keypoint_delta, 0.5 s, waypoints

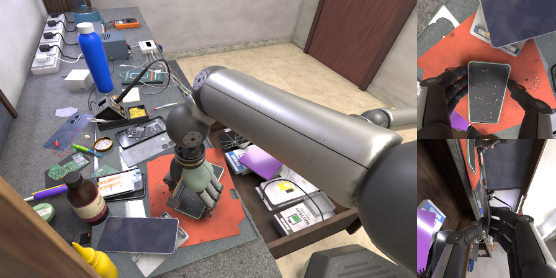R 192 454 515, -99 8 6, -8 -100 1, 0, tips 0 -6 145, 23 11 144, 0 10 143, -23 6 147. L -27 495 301, 1 100 0, -92 1 40, 73, tips 0 48 145, 23 -42 146, 0 -42 146, -23 -42 147. Camera 514, 2 70 72, 100 -2 0

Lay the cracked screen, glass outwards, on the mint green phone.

R496502488499501504499492503t500514493i500488494m500494497r500483491 L501500515517499504480501496t500496500i500502500m500502500r500502500
